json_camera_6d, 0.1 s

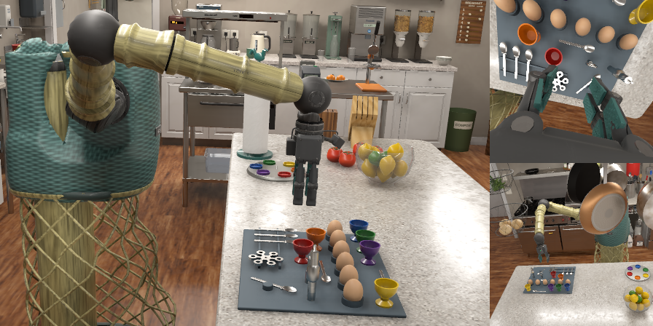R 138 71 1420, -5 96 29, -5 29 -96, 56. Base. Camera 665, 4 -96 -28
{"arm": {"position": [0.138, 0.071, 1.420], "rotation": [0.998, 0.059, -0.031, -0.046, 0.285, -0.957], "gripper": 0.056}, "base": [0.000, 0.000, 0.000]}

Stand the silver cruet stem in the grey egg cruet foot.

{"arm": {"position": [0.143, 0.100, 1.374], "rotation": [0.998, 0.051, -0.024, -0.037, 0.276, -0.960], "gripper": 0.051}, "base": [0.000, 0.000, 0.000]}
